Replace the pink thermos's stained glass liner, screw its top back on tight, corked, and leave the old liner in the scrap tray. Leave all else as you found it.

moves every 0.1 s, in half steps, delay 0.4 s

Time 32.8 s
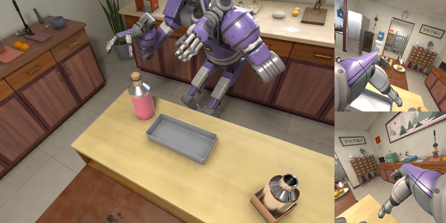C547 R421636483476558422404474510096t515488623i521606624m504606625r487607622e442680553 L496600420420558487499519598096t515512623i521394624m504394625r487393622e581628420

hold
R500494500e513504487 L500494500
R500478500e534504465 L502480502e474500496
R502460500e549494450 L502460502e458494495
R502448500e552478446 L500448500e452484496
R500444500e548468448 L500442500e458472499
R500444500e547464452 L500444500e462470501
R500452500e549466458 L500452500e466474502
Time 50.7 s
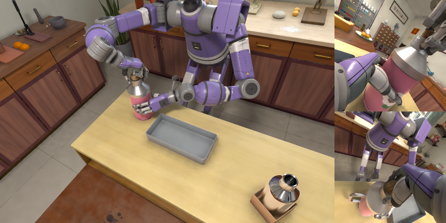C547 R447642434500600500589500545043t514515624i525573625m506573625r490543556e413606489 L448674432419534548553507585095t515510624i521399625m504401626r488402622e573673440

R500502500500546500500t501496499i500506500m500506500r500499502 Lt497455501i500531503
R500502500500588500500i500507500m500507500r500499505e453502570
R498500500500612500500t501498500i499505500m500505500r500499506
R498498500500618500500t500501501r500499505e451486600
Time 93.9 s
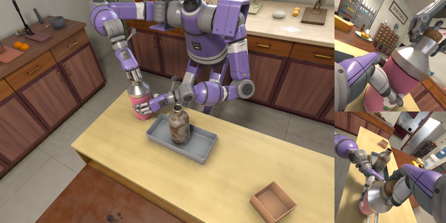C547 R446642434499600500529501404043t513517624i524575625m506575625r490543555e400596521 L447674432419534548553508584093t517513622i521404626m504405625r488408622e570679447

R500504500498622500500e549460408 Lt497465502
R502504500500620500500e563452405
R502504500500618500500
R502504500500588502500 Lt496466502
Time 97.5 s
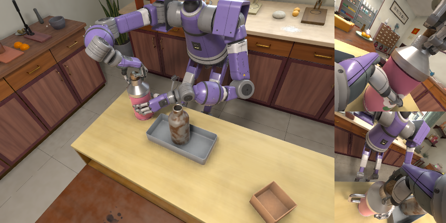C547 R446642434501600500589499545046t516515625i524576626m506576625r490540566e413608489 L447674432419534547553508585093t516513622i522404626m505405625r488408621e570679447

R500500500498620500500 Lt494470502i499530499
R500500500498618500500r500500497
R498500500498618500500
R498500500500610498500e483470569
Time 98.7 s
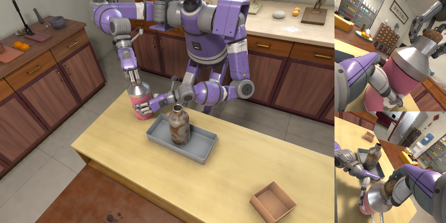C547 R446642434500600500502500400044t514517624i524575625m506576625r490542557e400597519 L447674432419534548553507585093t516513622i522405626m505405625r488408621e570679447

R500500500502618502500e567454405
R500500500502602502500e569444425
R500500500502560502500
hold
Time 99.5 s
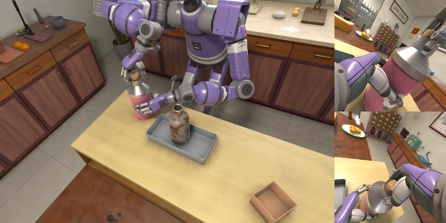C547 R446642434500600499404500470044t515517624i524575625m506576625r490542557e416583494 L447674432419534548553507585093t516513622i522405626m505405625r488408621e570679447

Rt500499500i500501500m500501500 Lr501505501
Rt500499500i500502500m500502500
R500500500500484500500t500498500i500502500m500502500 Lm500514499r501506501
R500500500500446500500t500498500i500502500m500503500e473502540
R498500500502412500500t500496500i500504500m500504500r500499503
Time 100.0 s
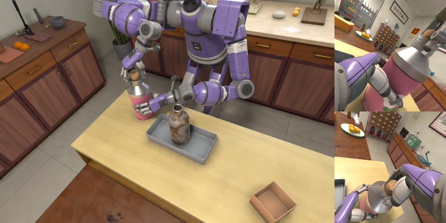C547 R446642434500600500405500469046t515515624i524577625m506577625r490542557e416583494 L447674432419534547553508585094t516514622i522405626m504406626r488409622e570679447

R498500502500398500500t500497500r500499505
R498500500500394500500i499503500r500499505e446534586
R500500500500396500500r500499506
R500500500500394498500
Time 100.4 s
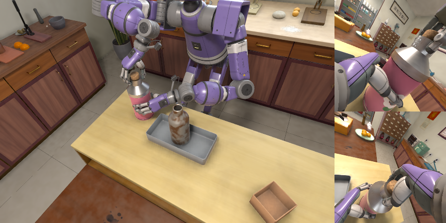C547 R446642434500600500419500441052t515513624i524579625m506580625r490542557e412584501 L447674432419534547552508585094t516514622i522405626m505406626r489409622e570679447

R500502500500396498500r500499503e472540558
R498500500500400498500t500501500r500500502
R498500498500402498500
R498500498500400498500
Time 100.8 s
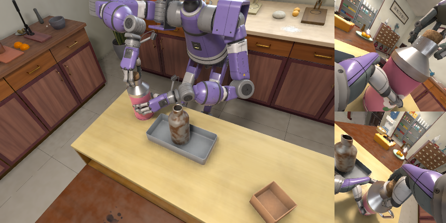C547 R446642434499600501480501402056t515511624i524582625m506582625r490540564e402592517 L447674432419534547553508585094t516514622i522405626m505406626r489409622e570679447

R498500498500398500500
R500500500500396500500e510528449
R502500500500394500500
R502500500500394500500t500503500i500497500m500497500 Lt496469503r500506500
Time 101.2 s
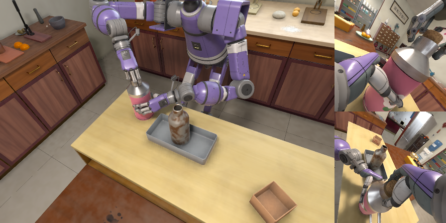C547 R446642434500600501548501413055t515511624i523582625m506582625r490540566e400599520 L447674432419534547553508585094t516514622i522405626m505406626r489409622e570679447

R500502500500392500500t500509500i500491500m500491500e534514415
R500502500500404500500t500512500i500488500m500488500
R500500500500442500500t500511500i500488500m500488500
R500502500500476500500t500507499i500497499m500498499r500500499
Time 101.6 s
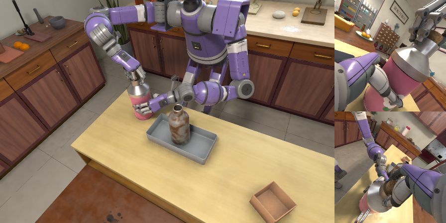C547 R446642434500600500595500467054t515512624i523582625m506582625r490540566e402605508 L447674432419534547553508585094t516514622i522405626m505406626r489409622e570679447

Rt501523495i499492498m500493497r500500497
R498502500500510502500t503536489i498485496m500487494
R500502500500546502500t503537488i498482496m500484494r500500497e479494540
R500502500500582502500t504538488i498479495m500481494r500500497
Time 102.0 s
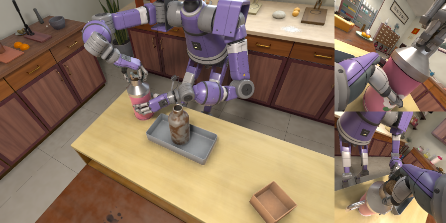C547 R446642434501600500599499512044t515515625i524575626m506574626r490540566e408606498 L447674432419534547553508585093t516514622i522405626m505406626r488409622e570679447

R500500500500602500500e464484585
R500500500500606500500r500500497
R500502500498608500500t505538487r500500497
R500502500498606498500e488468561
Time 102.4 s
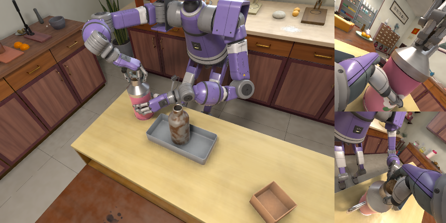C547 R446642434499600500599501484042t514518624i524576625m506575625r490540562e404605504 L447674432419534547553508585093t516514622i522405626m505406626r488409622e570680447

R500502500498602498500r500501497
R500502500500598498500
R500502500500598498500
R500502500500600500500t506538487r500501499e516462475
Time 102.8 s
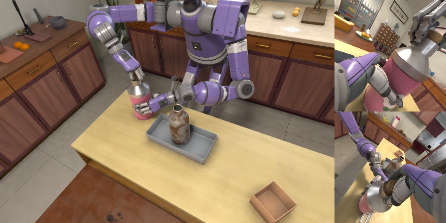C547 R446642434499600500561501421042t514518625i524575625m507575625r490541559e400600519 L447674432419534547553508585093t516514622i522405626m505406626r488409622e570679447

R500502498500604500500
R502502498500606500500e535454433
R500500498500606500500
R500500498502608500500t508538488r500501500
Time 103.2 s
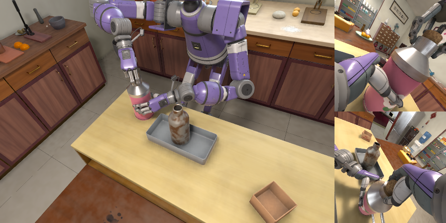C547 R446642435500600500498500400042t513518624i524575625m507575625r490542556e401592520 L447674432419534548553508585093t516514622i522405626m505406626r488409622e570679447

R500500498502608500500e560470409
R500500498500604502500
R502500498500576502500
R502500498502534502500
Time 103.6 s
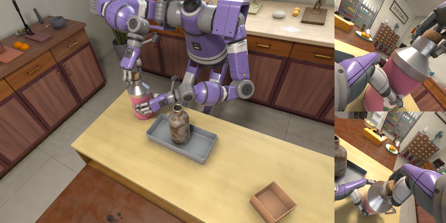C547 R446642435501600500425501433042t514518624i524575625m507575625r490543556e409585506 L447674432419534548553508585093t516514622i522405626m505406626r488409622e570679447

hold
R500500498502502500500
hold
Rt507533490i498483496m499485495
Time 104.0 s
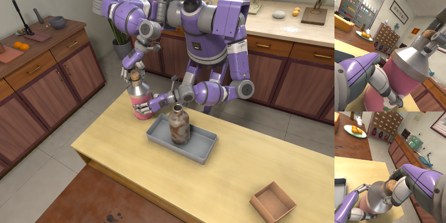C547 R446642434500600499405500470042t514518624i524575625m506575625r490543556e417582494 L447674432419534547553508585093t516514622i522405626m505406626r488409622e570679447

R500500500500498500500t503514498i499493499m500493499
Rt500499500i500501500m501500500
R500500500502498500500i500501500m501501500
Rt500499500i500502500m500502500
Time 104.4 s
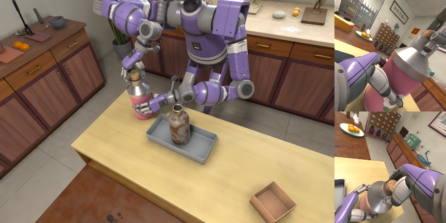C547 R446642434500600500404500471042t514518624i524575625m506575625r490543556e417582494 L447674432419534547553508585093t516514622i522405626m505406626r488409622e570679447

Rt500499500i500502500m500502500
R500500500500496500500t500496500i500504500m500504500
R500502500500462500500t500493500i500507500m500508500r500498504e480500528
R500502500500420500500t500496500i500505500m500506500r500497506
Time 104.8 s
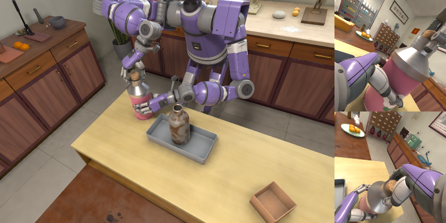C547 R446642435500600500405500469047t514515625i524578625m507577625r490543556e417582494 L447674432419534547553508585093t516514622i522405626m505406626r488409622e570679447

R498500502500390500500t501499500i500501500m500502500r500497507
R498500502500382500500r500499506e439536597
R498500500500384500500
R500500500500386500500t500501500
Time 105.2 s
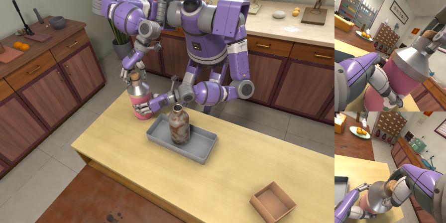C547 R446642434500600500416500446059t514510625i524584625m507583626r490541559e413583500 L447674432419534547553508585093t516514622i522405626m505406626r488409622e570679447

R498500500500390498500r500500501e470542562
R498500498500398498500
R498500498500400498500
R500500498500404498500e491552489
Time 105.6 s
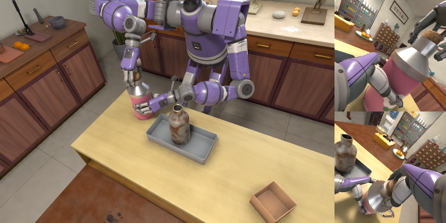C547 R446643435499600501482501402057t515511625i524582625m507583626r490540565e402591517 L447674432419534547553508585093t516514622i522405626m505406626r488409622e570679447

R498500498500400498500e496564466
R498502500500394500500
R500502500500386500500
R502498498498382500500
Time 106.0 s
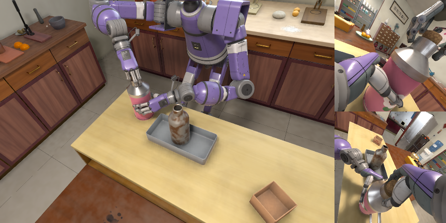C547 R446642435500600501549501413056t515511625i524582625m507583626r490540566e400599521 L447674432419534547553508585093t516514622i522405626m505406626r488409622e570679447

R502500498500380500500t500502500i500498500m500497500e543512401
R500500500500384500500t500507500i500492500m500492500
R500500500500386502500t500511500i500488500m500488500e557494408
R500502500500422502500t500511500i500488500m500487500
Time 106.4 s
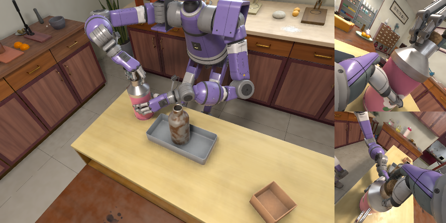C547 R446642434500600499598500482056t515511625i524582625m507583626r490540566e403608507 L447674432419534547553508585093t516514622i522405626m505406626r488409622e570679447

R500500500502466502500t500505499i499498499m500498499
Rt501524495i498491498m499491496r500500498
R496502500500500502500t503540487i497483495m499484493r500500497
Rt504544483i498478494m499479492
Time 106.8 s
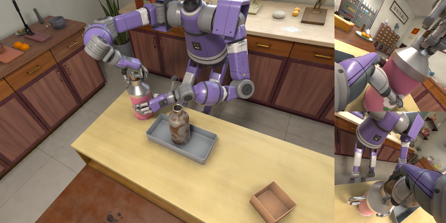C547 R446642434501600500590499543045t516515625i525575626m507575626r490540566e412608490 L447674432419534547553508585093t516514622i522405626m505406626r488409622e570679447

R500500500t504545483i498475494m500477492r500500497
R500502500r500500497
R500506500
Ri497476493r500500497
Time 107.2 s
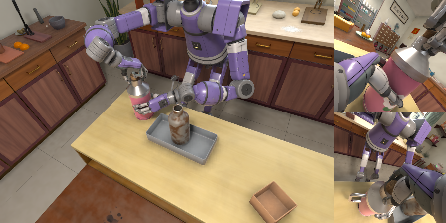C547 R446642435501600500589500545042t515518624i524576625m506575625r490540563e413608490 L447674432419534547553508585093t516514622i522405626m505406626r488409622e570679447

hold
Rr500501497
hold
hold
R498506500500514500500r500501499
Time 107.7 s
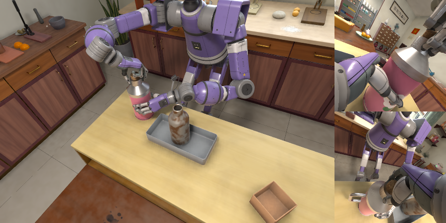C547 R446642435500600500589500545042t515518625i524575625m506575625r490540559e413608489 L447674432419534547553508585093t516514622i522405626m505406626r488409622e570679447

R498506500500530500500
R498506500500550500500
R500506500500566502500t507545483r500501499e466500553
R498506500500576500500
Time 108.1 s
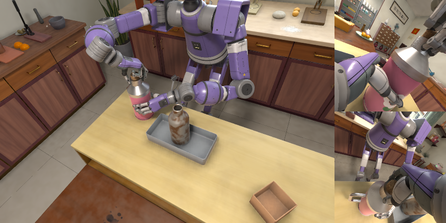C547 R446642435500600500592500540042t514518625i525575625m507575625r490542557e412608490 L447674432419534547553508585093t516514622i522405626m505406626r488409622e570679447

R498506500500576500500
R498506500500578500500e469494566
R498506500500576500500
R498506500500576500500
